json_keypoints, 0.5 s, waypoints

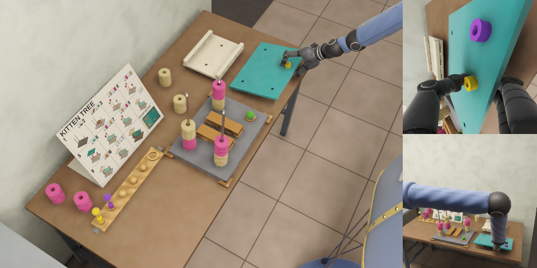R 580 -815 63, 74 3 -68, -68 3 -74, 9, tips 0 -13 171, 15 19 176, -15 19 176. Base. Camera 425 588 1501, 22 -52 -83, -93 -37 -1
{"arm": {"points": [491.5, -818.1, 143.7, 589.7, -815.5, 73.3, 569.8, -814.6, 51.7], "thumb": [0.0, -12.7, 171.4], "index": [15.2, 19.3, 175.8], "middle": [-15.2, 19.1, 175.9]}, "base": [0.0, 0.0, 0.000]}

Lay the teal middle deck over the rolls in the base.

{"arm": {"points": [479.2, -820.5, 144.8, 589.2, -813.2, 96.3, 579.6, -813.2, 78.8], "thumb": [0.0, 3.2, 165.9], "index": [15.2, 0.6, 169.7], "middle": [-15.2, -3.6, 167.8]}, "base": [0.0, -0.1, -0.001]}
